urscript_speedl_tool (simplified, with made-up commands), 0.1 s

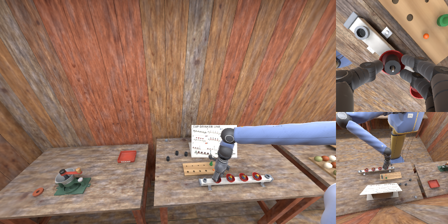R 346 789 462, 3 100 -1, 71 -1 70, 32, tips 0 -28 176, 15 27 178, -15 26 178. Base. Camera 887, 0 50 87, 100 0 0

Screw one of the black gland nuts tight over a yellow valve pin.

speedl(in_tool([0.000, 0.000, 0.003, 0.02, -0.02, 0.18]), a=5)
rq_move(216)
set_thumb([0.000, 0.000, 0.000])
set_index([0.000, 0.000, 0.000])
set_middle([0.000, 0.000, 0.000])
set_base([0.000, 0.000, 0.00])
